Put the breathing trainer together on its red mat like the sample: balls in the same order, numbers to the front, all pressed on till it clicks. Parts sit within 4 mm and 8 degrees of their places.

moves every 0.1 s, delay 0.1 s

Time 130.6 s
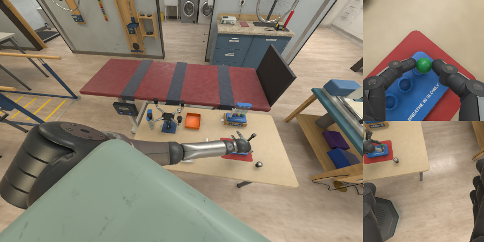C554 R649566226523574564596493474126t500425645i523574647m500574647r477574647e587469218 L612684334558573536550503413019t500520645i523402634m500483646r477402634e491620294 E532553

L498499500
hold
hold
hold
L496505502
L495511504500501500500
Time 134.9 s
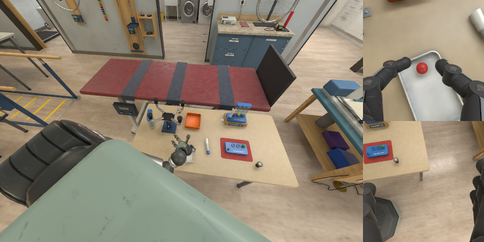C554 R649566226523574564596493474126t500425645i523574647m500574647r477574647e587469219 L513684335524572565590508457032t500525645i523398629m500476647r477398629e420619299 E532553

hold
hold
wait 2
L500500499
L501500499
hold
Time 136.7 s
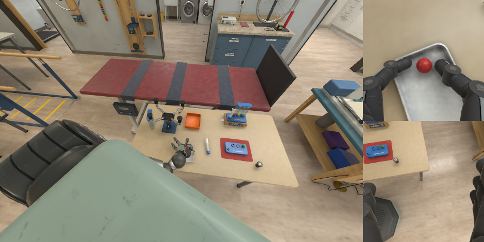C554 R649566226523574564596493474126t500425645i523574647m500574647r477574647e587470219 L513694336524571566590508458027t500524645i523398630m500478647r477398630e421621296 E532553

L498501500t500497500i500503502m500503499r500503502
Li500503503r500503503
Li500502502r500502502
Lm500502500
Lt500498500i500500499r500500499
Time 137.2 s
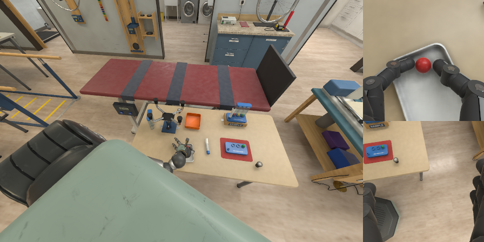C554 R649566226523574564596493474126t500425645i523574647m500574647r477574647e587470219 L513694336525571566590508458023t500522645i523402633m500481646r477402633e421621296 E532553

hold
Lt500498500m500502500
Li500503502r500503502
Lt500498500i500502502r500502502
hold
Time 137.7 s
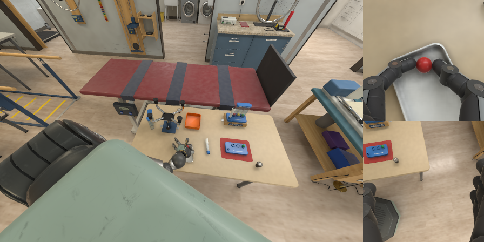C554 R649566226523574564596493474126t500425645i523574647m500574647r477574647e587470219 L513694336525571566590508458020t500521645i523404634m500483646r477404634e421621296 E532553

Lt500497500i500502502m500502500r500502502
hold
Li500501501r500501501
L499493500500500501500m500503499e501498505
L501480500t500497499e500496509
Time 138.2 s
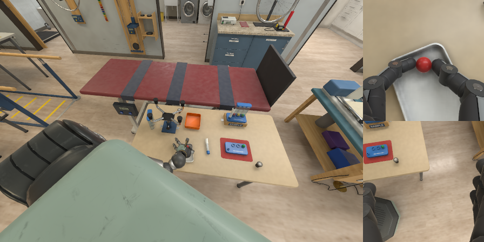C554 R649566226523574564596493474126t500425645i523574647m500574647r477574647e587470219 L513693336524572565590508458019t500520645i523406636m500483646r477406636e421620297 E532553

L515471501500504500500m500504499e504497511
L535473500499509500500e511500511
L549478502499512499500e519503509
L556483502499513499500e524506506
L559487502499513499500e529509503
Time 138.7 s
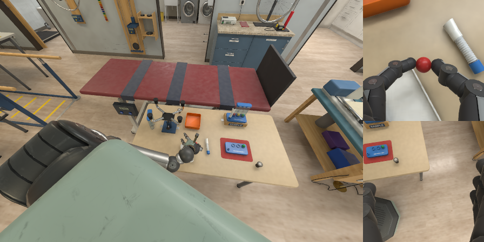C554 R649566226523574564596493474126t500425645i523574647m500574647r477574647e587470218 L534681337535572560582507443019t500519645i523406636m500483646r477406636e428621302 E532553

L559490502499513499500e532510499
L560493502499513499500e536510496
L560495502499512499500e540510495
L560498502499512498500e543508495
L558502501499513499500e544505495
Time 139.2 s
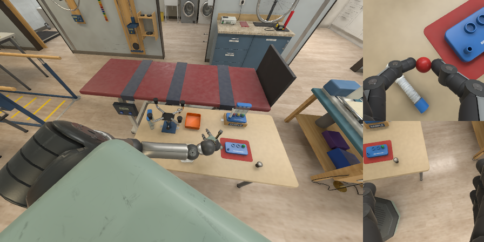C554 R649566226523574564596493474126t500425645i523574647m500574647r477574647e587469218 L568677337548573549567506426019t500519645i523406636m500483646r477406636e449626300 E532553

L554504502499513499500e544501497
L547506502499512499500e540498499
L537509501499510499500e535496500
L526513500499507499500
L516511500499505499500
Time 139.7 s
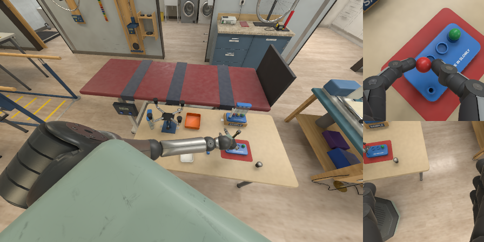C554 R649566226523574564596493474126t500425645i523574647m500574647r477574647e587469218 L592682338557573537551504414019t500519645i523406636m500483646r477406636e469625299 E532553

L505506500
hold
hold
hold
hold
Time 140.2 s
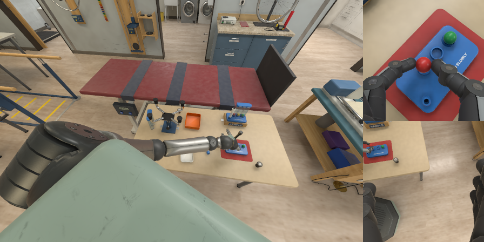C554 R649566226523574564596493474126t500425645i523574647m500574647r477574647e587469218 L593684338558573536549503413019t500519645i523406636m500483646r477406636e471625299 E532553

hold
L498499500
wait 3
L500507500
L500514499
L500514499
L499510499t500499500m500503499
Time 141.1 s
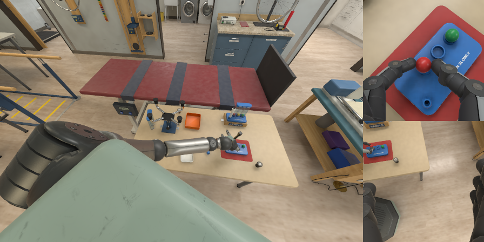C554 R649566226523574564596493474126t500425645i523574647m500574647r477574647e587469218 L594688338558573536549503413019t500519645i523406636m500483646r477406636e473625298 E532553

Lm500501500
L498501500t500501500m500499500
hold
Lt500501500m500499500
L499499500t500501500m500498500
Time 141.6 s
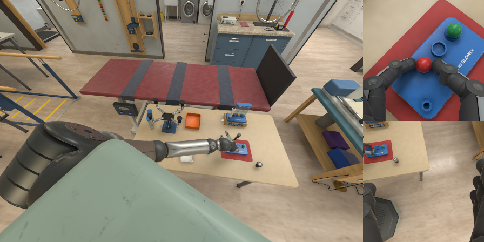C554 R649566226523574564596493474126t500425645i523574647m500574647r477574647e587469218 L594690338558573536549503413021t500520645i523406636m500482647r477406636e473625298 E532553

Lt500503500m500497500
Lm500497500
Li500499499r500499499
Li500495496r500495496
Li500494495m500499500r500494495
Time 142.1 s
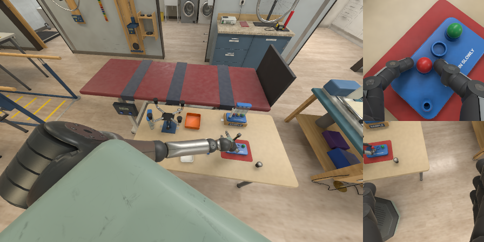C554 R649566226523574564596493474126t500425645i523574647m500574647r477574647e587469218 L594690338558573536549503413026t500523645i523406636m500479647r477406636e473625298 E532553

Li500494495r500494495
Li500495496r500495496
hold
hold
L498485500t500502500m500498500
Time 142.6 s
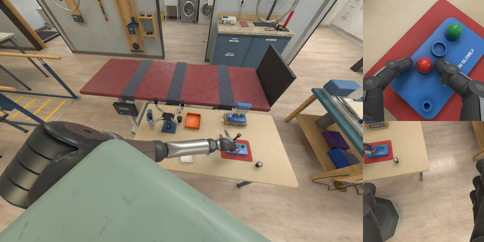C554 R649566226523574564596493474126t500425645i523574647m500574647r477574647e587469218 L594690338558573536549503413027t500523645i523397629m500478647r477397629e473625298 E532553

L495471501502499498500e488500507
L485462504505497491500t500505500m500495500e470502508
L475457505509496484500t500508500m500493500e455503506
L467457506511495482500t500509500m500491500e451502503
L463456508511494481500e452500500
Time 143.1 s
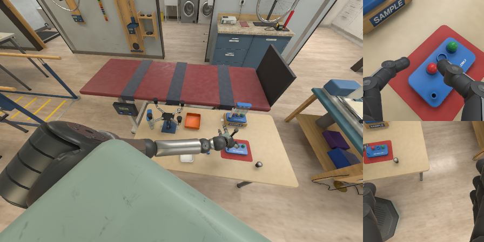C554 R649566226523574564596493474126t500425645i523574647m500574647r477574647e587469218 L584670340568556547555503416041t500530645i523397629m500471647r477397629e455626301 E532553

L462456510511494482500e456498498
L461457511511493484500e460496497
L460459511510493486500e464495497
L459460511509494488500
L458459512508494490500t500501500
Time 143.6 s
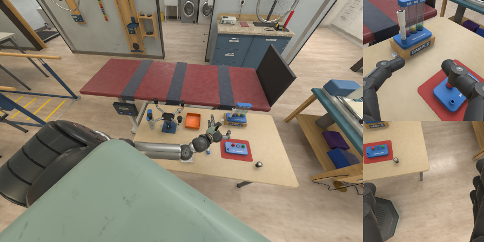C554 R649566226523574564596493474126t500425645i523574647m500574647r477574647e587470218 L563646347574526562564501423049t500534645i523397629m500467647r477397629e433623300 E532553

L458459512508493491500
L458460512507493492500e470488499
L458461511506493493500e470485502
L459461512506493494500
L462464511504494496500
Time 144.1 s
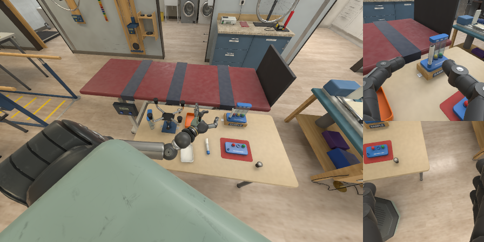C554 R649566226523574564596493474126t500425645i523574647m500574647r477574647e588470218 L541624353568508573573500432049t500534645i523397629m500467647r477397629e416616300 E532553

L465466509503494497500
L470470507502494498500
L476475506502495499500
L481480505501496499500
L489489503
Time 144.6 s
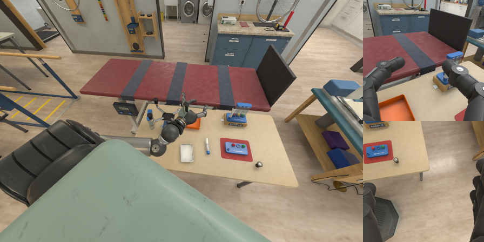C554 R649566226523574564596493474126t500425645i523574647m500574647r477574647e588470218 L525609358561504579579500439049t500534645i523397629m500467647r477397629e406609301 E532553

hold
hold
hold
hold
hold
L499499498
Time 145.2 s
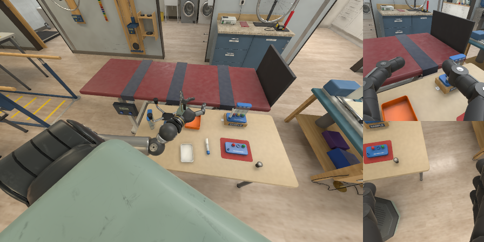C554 R649566226523574564596493474126t500425645i523574647m500574647r477574647e588470218 L525608358560504580580500440049t500534645i523397629m500467647r477397629e405608301 E532553

hold
hold
hold
B499499500
B497496501
B495491503
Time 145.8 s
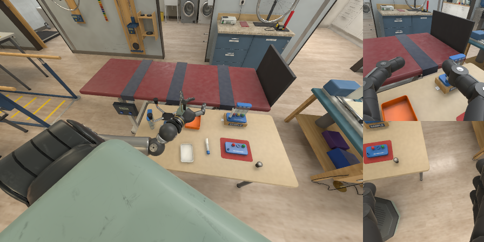C554 R649566226523574564596493474126t500425645i523574647m500574647r477574647e588470218 L525608358560504580580500440049t500534645i523397629m500467647r477397629e406608300 E532553

B492486506
B488481507
B485477508
B483473510
B480468512
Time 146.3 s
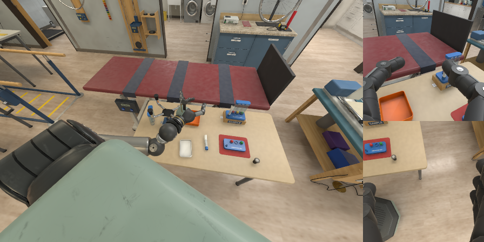C554 R649566226523574564596493474126t500425645i523574647m500574647r477574647e588469218 L524608358560504580580500440049t500534645i523397629m500467647r477397629e406608300 E532553

B478465513
B476462515
B474458516
B472454517
B470451518
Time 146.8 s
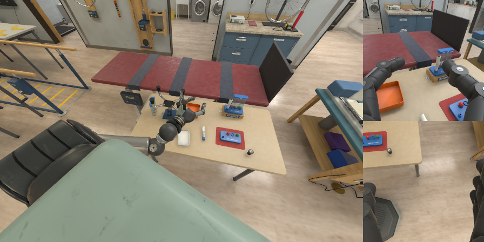C554 R649566226523574564596493474126t500425645i523574647m500574647r477574647e588469218 L525608358560504580580499440049t500534645i523397629m500467647r477397629e406608300 E532553

B468448519
B466445520
B466444521
B465442522
B464440523
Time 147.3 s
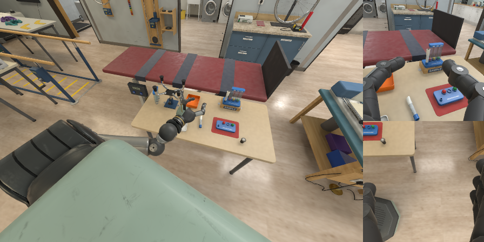C554 R649566226523574564596493474126t500425645i523574647m500574647r477574647e588470218 L525608358560504580580500440049t500534645i523397629m500467647r477397629e406608301 E532553

B463440523
B462439523
B462438523
B462437523
B462438523
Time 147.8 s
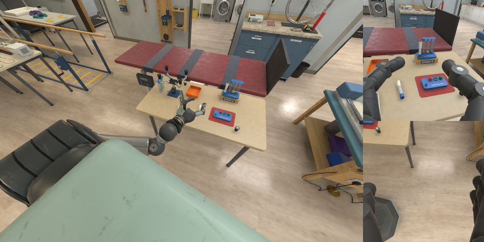C554 R649566226523574564596493474126t500425645i523574647m500574647r477574647e588470219 L525608358560503580580500440049t500534645i523397629m500467647r477397629e406608301 E532553

B462438523
B464441522
B465442521
B465443521
B467446521
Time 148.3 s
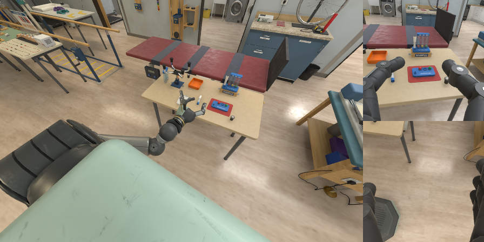C554 R650566227523574564596493474126t500425645i523574647m500574647r477574647e588470219 L525608358560504580580500440049t500534645i523397629m500467647r477397629e405608301 E532553

B468447520
B469450519
B470453517
B473457516
B476460515
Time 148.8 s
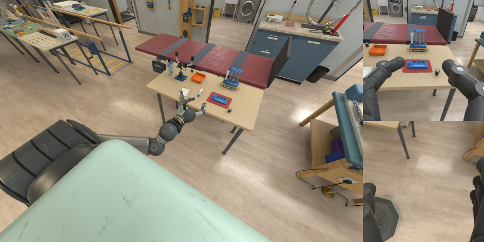C553 R649566227523573564596493474126t500425645i523574647m500574647r477574647e587470219 L525608358560503580580500440049t500534645i523397629m500467647r477397629e405608301 E532553

B478465514
B480468512
B483473510
B485477509
B488481507
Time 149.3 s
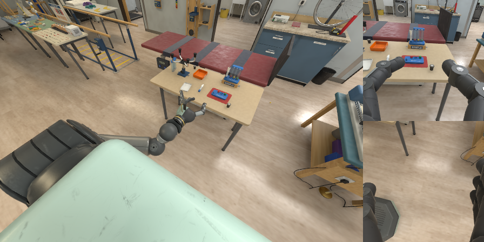C554 R649566227523574564596493474126t500425645i523574647m500574647r477574647e587470219 L525608358560504580580500440049t500534645i523397629m500467647r477397629e405609301 E532553

B491485505
B494490504
B497495502
hold
hold
